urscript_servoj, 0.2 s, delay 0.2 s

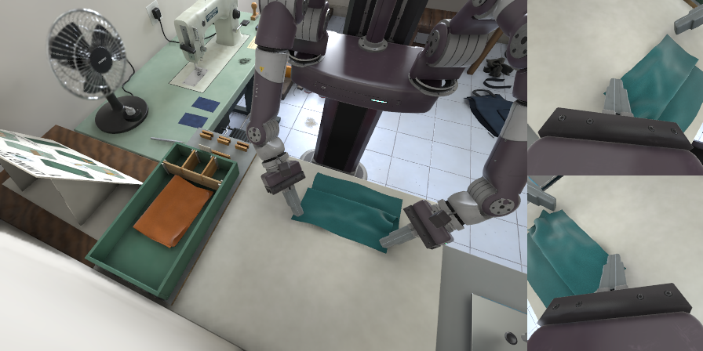R joints -2 21 59 76 -76 -37 -146, 523 -42 40, 44 60 -67, 80 -60 -1, 0. L joints 19 25 54 74 -98 -45 -143, 521 184 40, 45 -59 -67, -79 -61 1, 0. Torso joints 695. Base. Camera 814 15 657, -49 -25 -84, -39 92 -4
servoj([-0.0368, 0.3585, 1.0310, 1.3203, -1.3286, -0.6428, -2.5547]) # right
rq_move(255) # right
servoj([0.3368, 0.4335, 0.9487, 1.2959, -1.7061, -0.7903, -2.4938]) # left
rq_move(255) # left
set_torso([0.695])
set_base([0.000, 0.000, 0.0000])

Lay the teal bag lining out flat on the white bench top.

servoj([-0.0458, 0.4015, 1.0829, 1.2616, -1.2441, -0.6388, -2.6244]) # right
servoj([0.3282, 0.4762, 0.9871, 1.2572, -1.6376, -0.7655, -2.5522]) # left
